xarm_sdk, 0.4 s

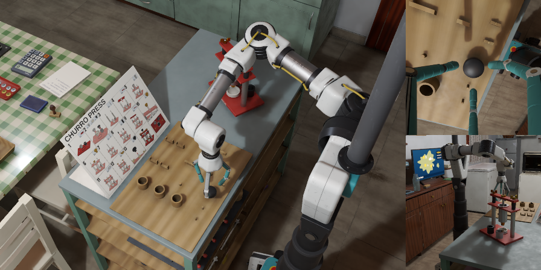R 390 10 76, 0 0 -100, -98 20 0, 62, tips 0 -37 200, 32 19 200, -32 18 200. Base. Camera -22 767 1461, 31 -54 -78, -87 -50 0
arm.set_servo_cartesian([390.2, 9.5, 75.5, 180.0, 0.1, -101.5])
arm.set_gripper_position(300)
arm.move_thumb(0.0, -37.2, 199.7)
arm.move_index(32.4, 18.8, 199.6)
arm.move_middle(-32.1, 18.4, 199.9)
base.move(0.0, 0.0, 0.0)

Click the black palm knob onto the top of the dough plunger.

arm.set_servo_cartesian([390.0, 8.8, 42.3, 180.0, 0.1, -101.5])
arm.set_gripper_position(301)
arm.move_index(32.3, 18.5, 199.6)
arm.move_middle(-32.2, 18.6, 199.9)
base.move(0.0, 0.2, 0.0)
